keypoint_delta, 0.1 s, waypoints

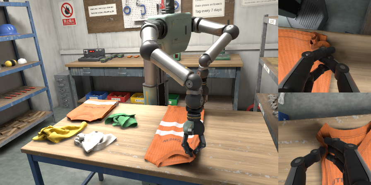R 196 584 814, -6 97 -22, -95 1 32, 2, tips 0 -7 141, 23 7 145, 0 13 146, -23 9 145. L 377 601 1358, -2 100 4, 95 3 -32, 0, tips 0 -8 141, 23 14 138, 0 -19 152, -23 14 139. Base. Camera 1449, -3 33 94, 100 8 0

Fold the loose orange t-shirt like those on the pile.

R514513499494497492503497490t500522486i500488494m500481492r500487494 L508507495499500503499499504t500482484i500499500m500538483r500502499 B500500500
